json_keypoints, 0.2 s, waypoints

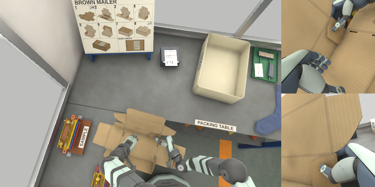R 536 99 868, 44 84 -33, 89 -37 25, 0, tips 17 38 101, 17 53 105, 3 48 103, -10 48 102. L 496 231 881, -11 4 -99, -80 59 11, 53, tips 12 -7 105, 18 -74 105, 4 -72 105, -10 -71 102. Base. Camera 458 185 1827, 33 -2 -94, -8 -100 0
{"right": {"points": [483.6, -1.1, 907.2, 527.5, 102.8, 865.2, 545.4, 95.4, 870.2], "thumb": [17.3, 38.1, 100.6], "index": [16.8, 52.7, 104.8], "middle": [3.4, 47.6, 103.3], "ring": [-10.1, 48.0, 102.2]}, "left": {"points": [509.1, 225.9, 1000.6, 467.1, 252.7, 885.4, 525.7, 209.3, 877.3], "thumb": [12.2, -7.1, 104.6], "index": [18.1, -74.1, 105.2], "middle": [3.7, -72.0, 105.1], "ring": [-10.2, -71.0, 102.1]}, "base": [0.0, 0.0, 0.000]}

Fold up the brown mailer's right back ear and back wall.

{"right": {"points": [510.5, -9.7, 909.3, 554.7, 93.8, 866.5, 572.5, 86.4, 871.6], "thumb": [7.3, 57.2, 89.6], "index": [16.8, 30.4, 94.6], "middle": [4.4, 42.6, 100.3]}, "left": {"points": [511.9, 244.4, 1040.0, 470.3, 253.5, 923.1, 525.1, 217.3, 919.3], "thumb": [12.2, -10.4, 104.6], "index": [18.1, -69.1, 105.5], "middle": [3.8, -68.1, 105.3], "ring": [-10.2, -68.1, 102.1]}, "base": [0.0, -0.1, 0.000]}
